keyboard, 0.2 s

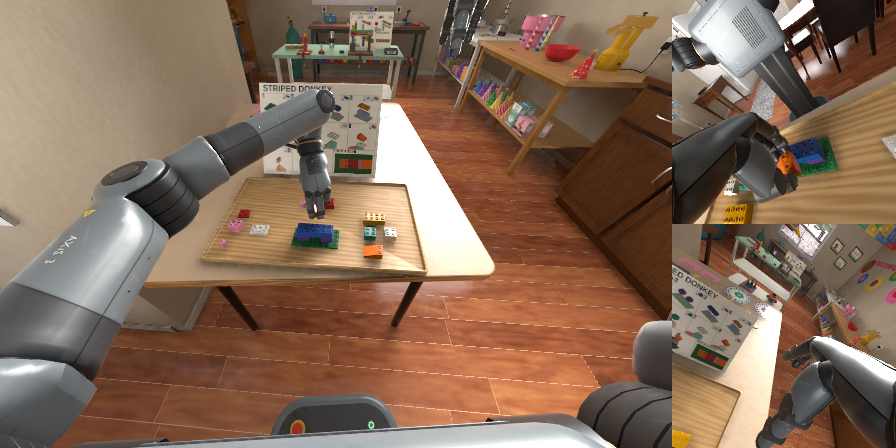R 214 71 525, 0 100 0, 26 0 97, 96, tips 17 -13 122, 29 106 123, 6 107 125, -18 107 121. L -60 404 434, 0 100 1, -26 -1 96, 26, tips 16 -25 123, 25 -67 125, 6 -67 124, -13 -42 57. Base. Camera 1223, 0 73 68, 100 0 0

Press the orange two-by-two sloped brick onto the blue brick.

L> d13 r3 s14 e12 x15
